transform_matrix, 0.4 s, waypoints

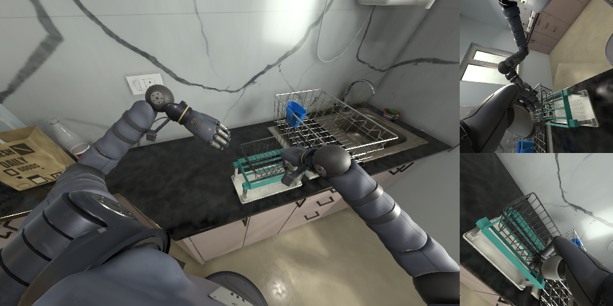R 533 32 394, 24 -12 -96, 58 81 5, 0, tips 13 51 123, 21 48 125, 4 52 125, -12 48 120, -27 53 109. L 436 273 487, 53 -21 -82, 24 97 -10, 24, tips 15 -27 125, 21 -66 126, 4 -66 125, -13 -67 121, -28 -69 110. Base. Head 30 46. Camera 120 42 845, 60 35 -72, 51 -86 0
right matrix: -0.780 0.579 0.239 0.533 0.569 0.814 -0.116 0.032 -0.262 0.045 -0.964 0.394; gripper: 0.000; thumb: 0.013 0.051 0.123; index: 0.021 0.048 0.125; middle: 0.004 0.052 0.125; ring: -0.012 0.048 0.120; little: -0.027 0.053 0.109
left matrix: -0.812 0.240 0.532 0.436 0.145 0.966 -0.215 0.273 -0.565 -0.098 -0.819 0.487; gripper: 0.024; thumb: 0.015 -0.027 0.125; index: 0.021 -0.066 0.126; middle: 0.004 -0.066 0.125; ring: -0.013 -0.067 0.121; little: -0.028 -0.069 0.110
base: 0.000 0.000 0.000
head: 0.531 0.800

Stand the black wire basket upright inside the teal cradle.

right matrix: -0.766 0.597 0.238 0.538 0.576 0.802 -0.156 0.048 -0.284 0.017 -0.959 0.382; thumb: 0.016 0.061 0.118; index: 0.020 0.042 0.122; middle: 0.004 0.048 0.123; ring: -0.012 0.046 0.119; little: -0.028 0.053 0.109
left matrix: -0.814 0.240 0.529 0.436 0.148 0.966 -0.211 0.275 -0.562 -0.094 -0.822 0.488; index: 0.021 -0.067 0.126; middle: 0.004 -0.065 0.125
base: 0.000 0.000 -0.001
head: 0.529 0.799
